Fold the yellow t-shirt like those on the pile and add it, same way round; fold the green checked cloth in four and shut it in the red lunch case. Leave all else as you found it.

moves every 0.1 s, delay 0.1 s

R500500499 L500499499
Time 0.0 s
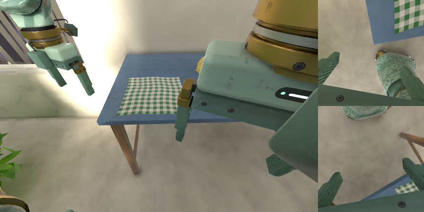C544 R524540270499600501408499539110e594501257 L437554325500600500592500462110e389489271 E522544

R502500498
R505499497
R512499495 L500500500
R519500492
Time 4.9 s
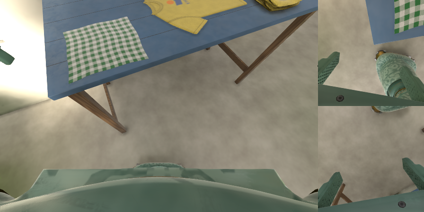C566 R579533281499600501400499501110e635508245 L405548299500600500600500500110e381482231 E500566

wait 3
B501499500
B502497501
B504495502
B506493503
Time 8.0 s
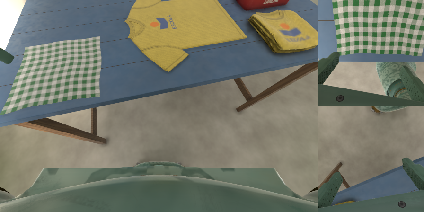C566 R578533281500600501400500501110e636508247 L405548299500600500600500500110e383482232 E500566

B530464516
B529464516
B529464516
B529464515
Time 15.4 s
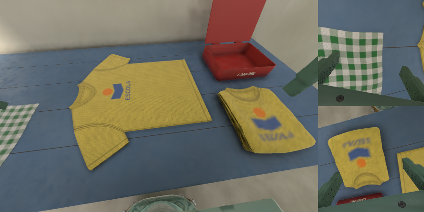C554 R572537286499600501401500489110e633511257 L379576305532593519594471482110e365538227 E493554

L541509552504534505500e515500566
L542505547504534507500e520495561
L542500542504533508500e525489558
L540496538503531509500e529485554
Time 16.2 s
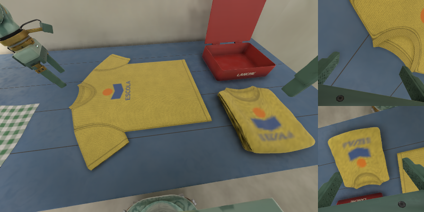C554 R572537286500600500401500489110e632511257 L409577339521598500549489413110e383530269 E493554

L520486518503518510500e527480522
L516485515503515509500e524482518
L513487512502512508500e520486512
L510489509502510506500e516489510
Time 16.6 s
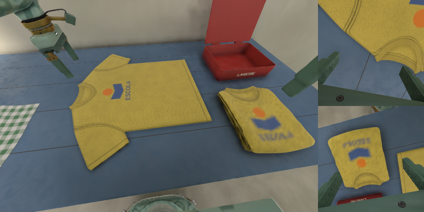C554 R572537286500600500401500489110e632511257 L419570349506600499521498402110e397520280 E493554

L507492505501507505500
L503496502
L501498501
hold
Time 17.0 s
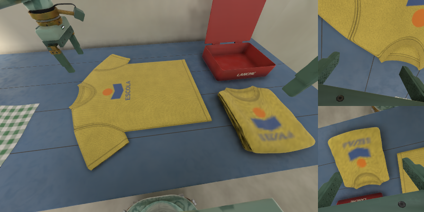C554 R572537286499600500401500489110e632511257 L421568351500600500513500401110e400518282 E493554

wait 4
L500499499
hold
hold
R500499500500500500460 L500499499500501500460
R497500506500503500460 L500499499500501500460
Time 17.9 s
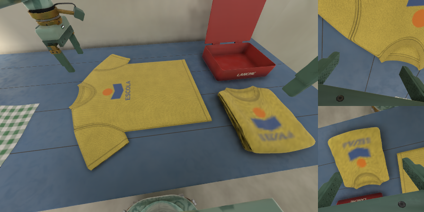C554 R572537286499600500401499489110e632511257 L421567351500600500513500401110e400518282 E493554

R494500513500506500460e494498513 L500499499500500500460
R490500522500509500480e491499521 L500500500500500500469
R487501529500512500500e488497524
R485502533500514500500
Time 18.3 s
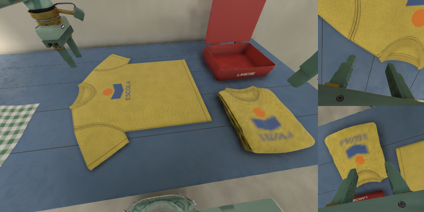C554 R570537292499600500400499497050e630510263 L421567351500600500512500401050e400518282 E493554

R484503536501515500500 L500500499
R484504536501516500500 L500500499
R484505535501517500500 L500501500
R485506535501517500500
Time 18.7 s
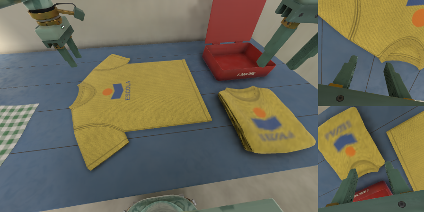C554 R563538308500600500402500521050e621507275 L421568351500600500512500401050e400518282 E493554

R485507534501516500500 L500501500
R485508532501516501500 L500501500
R486509531501516500500 L500502500
R487510530501516500500 L500502500
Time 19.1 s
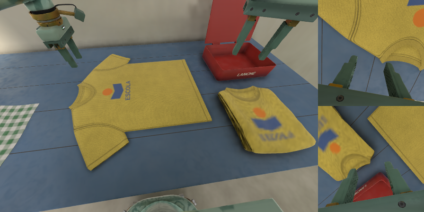C554 R557542323500600500410500544050e613507284 L421568351500600500512500401050e401519282 E493554

R486510529501517500500 L500502500
R487511528501517500500 L500502500501500500500
R487512528501516500500 L500503501
R488514527501516500500 L500503501
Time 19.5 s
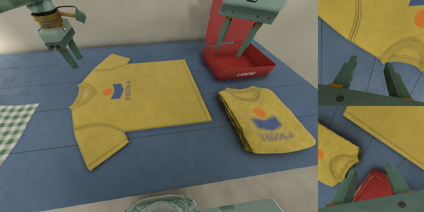C554 R551547335500600500423500564050e605508292 L421570351500600500512500401050e400520282 E493554

R488514526501516500500 L500503500
R488515524501517500500 L500504500
R488515523501517500500 L500504500
R489517523501516500500 L500504501
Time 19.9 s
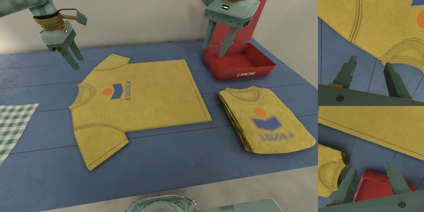C554 R546553346500600500441501581050e597512298 L421571352500600500512500401050e400521282 E493554

R490517523501516500500 L500505501
R490518521501517500500 L500505501
R490518520501517500500 L500505500
R491519519501516500500 L500505500
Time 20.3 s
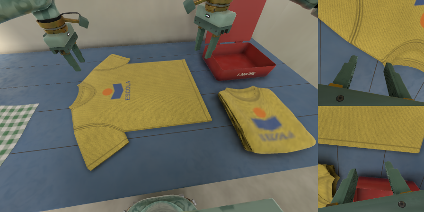C554 R542561355500600499462501593050e589517303 L421574352500600500512500401050e401522283 E493554

R491520518501516500500 L500506501
R491522518501515500500 L500507501
R491524517501512500500 L500509501
R492528514501507500500 L499514501
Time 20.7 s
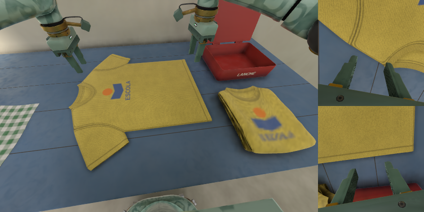C554 R538571363500600500484501599050e581523307 L421577353500600500512500401050e401524283 E493554

R494532511 L500517501
R495529508 L500516501
R497522506 L500512501
R498511503 L500506500
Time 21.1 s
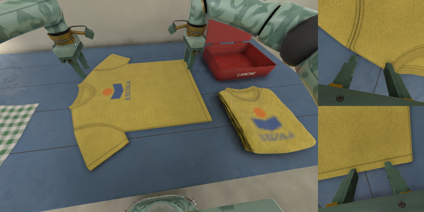C554 R535583368501600500488500599050e577530309 L421584354500600500512500401050e401528284 E493554

hold
hold
hold
hold
hold
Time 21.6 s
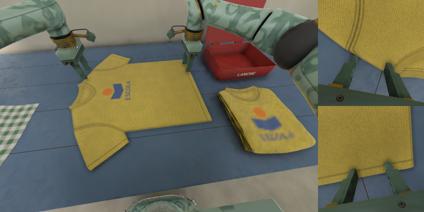C554 R535585368500600500487500599050e577530309 L421585354500600500512500401050e401528284 E493554

R501498499
hold
hold
R500499499
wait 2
R502501492499500501500 L503501493e495496496
R504503487 L505502487
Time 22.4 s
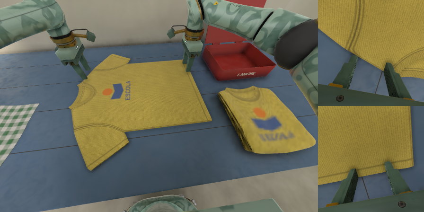C554 R535585368500600500487500599050e577530309 L421585354500600500512500401050e401528284 E493554

R504502490 L504501489
hold
R500500499
hold
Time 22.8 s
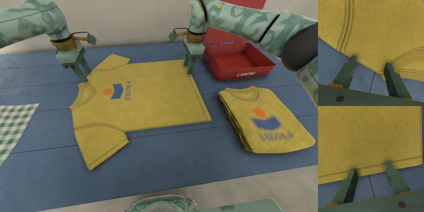C554 R536586365500600500487500599050e581531308 L422586350500600501512501401050e398527282 E493554

L500499499
R500500499 L500501499
R500502499 L500503499
R500503499 L500503500
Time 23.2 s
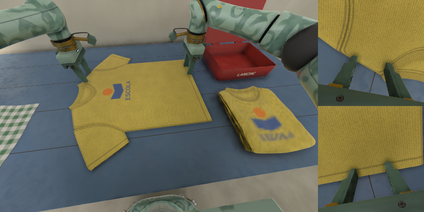C554 R536586365500600499487501599050e581531308 L422587350500600500512500401050e398527282 E493554

R500503499 L500502500
R500503500 L500502499
R500503500 L500503499
R500503499 L500503500
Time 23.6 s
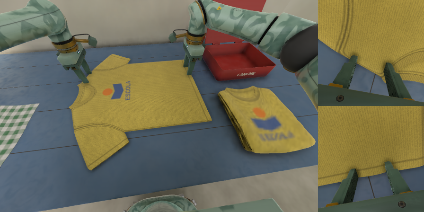C554 R536587365500600500488500599050e581532308 L422588350500600501512501401050e398528282 E493554

R500503499500500500490 L500503500500499500490
R500503499500500500490 L500503500500499500490
L500503500500500500497
R500503500499500500503 L500503500500500500504
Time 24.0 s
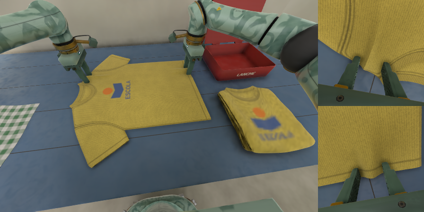C554 R536587365500600500487500599040e581532308 L422588351500600500513500401042e398529282 E493554

R500503500499500500496 L500503500500500500493
L499503500500500500490
L499503500
L499503500500500501503
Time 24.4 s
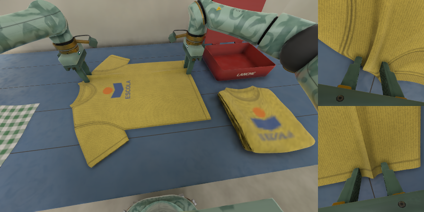C554 R536587365500600500488500599037e581532308 L422588351501600500513500401034e398529283 E493554

R500503500500500500492 L500503500500500501496
hold
hold
R500503499499500500500 L499502500
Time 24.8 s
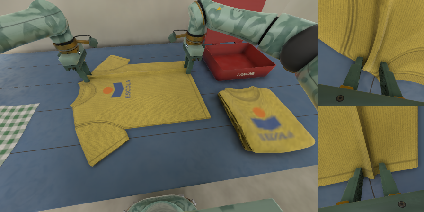C554 R536587365500600500487500599029e581532308 L422588351500600500513500401030e398529283 E493554

R500503499499500500494 L499502500500500500492
L500503500
R501503500500500500492 L500503500501500500494
hold
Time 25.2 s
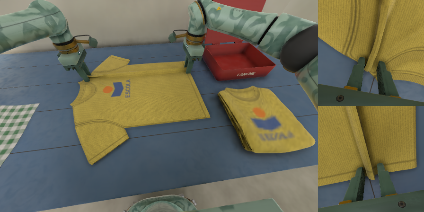C554 R536587365500600500487500599016e581532308 L422588351500600500513500401018e398529282 E493554

R500503500499500500494 L499503500500500500493
hold
R500503500500500500496 L500503501500500500496
hold
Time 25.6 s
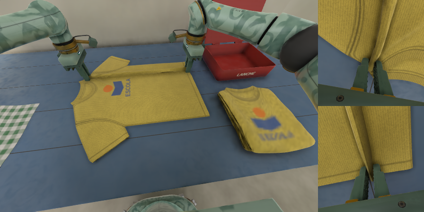C554 R536587365500600500488500599006e581532308 L422588351500600500513500401006e398529282 E493554

hold
hold
R500504500
L499502500
hold
R500503500 L500503500
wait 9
R501504500
hold
R500503500
hold
hold
hold
R500504500
hold
hold
R501503500
hold
hold
R500504500
hold
hold
R500503500
hold
hold
hold
hold
hold
hold
hold
R501504500
hold
R500503500
hold
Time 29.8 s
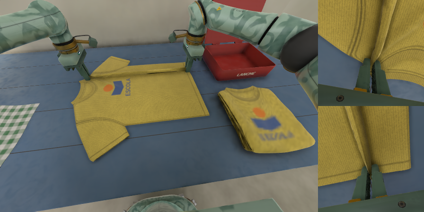C554 R536587365500600500487500599006e581532308 L422588351500600500513500401006e398529282 E493554

L499504500
hold
R500504500 L500503500
hold
hold
R501503500
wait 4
R500504500
hold
hold
hold
R501499499500500500500 L499498500501500501500
R501494499501500500500 L499493499502500501500
R501484498504500500500 L500484498504500501495
R500475497505500501500 L500475497505500501500
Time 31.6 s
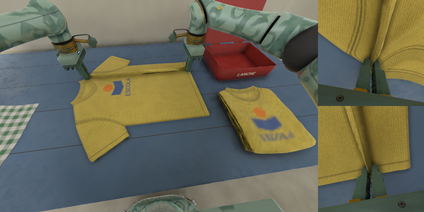C554 R537585364500600501488499599005e583530307 L422586350499600502513502401005e396527280 E493554

R501472497506500501500 L500471497505501501500
R501475498505500500500 L499474497505500501500
R501480498504500500500 L500480498504500500500
R501486498503500500500 L500487498503500500500
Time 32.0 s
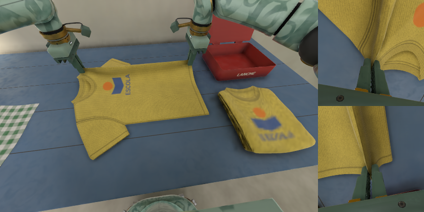C554 R537575364499600509487491599005e587525306 L422575349498599510512510401004e393522277 E493554

R501493499 L500494499
hold
hold
L500499499
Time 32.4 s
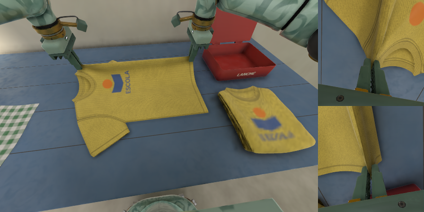C554 R537572364499599511487489599005e588524305 L422573349498599512512512401004e393521277 E493554

hold
hold
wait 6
R500494499501500500500 L500494500502500501500
R500487500503500501500 L500487500503500501500
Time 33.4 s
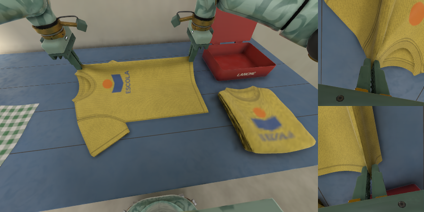C554 R537572364499599511487489599005e587524305 L422573349498599511512512401004e393521277 E493554

R500480500505500501500 L500480500505500500500
R500475501506500501500 L500475500506500500500
R500471501507500501500 L500470501507500501500
R500467501508500501500 L500467501508500501500
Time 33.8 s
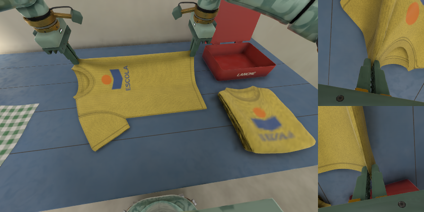C554 R537563364497598519487481597005e590519304 L422564350497598519512519403004e391517274 E493554

R500466501509500501500 L500466501508500501500e497484491
R500466502509500501500 L499466501508500501500
R500466502508500501500 L500466501508500501500
R500466502508500501500 L500466502509500501500
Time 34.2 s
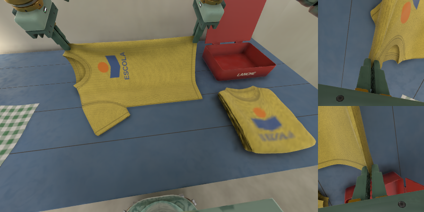C554 R536551365496596529488470595005e591515302 L422552350496596529512529405004e390512271 E493554

R499466503509500501500 L499465503509500501500
R499466505509500501500 L499465504509500501500
R499465507509500501500 L499466506509500502500
R499465508509500501500 L499465508509500502500
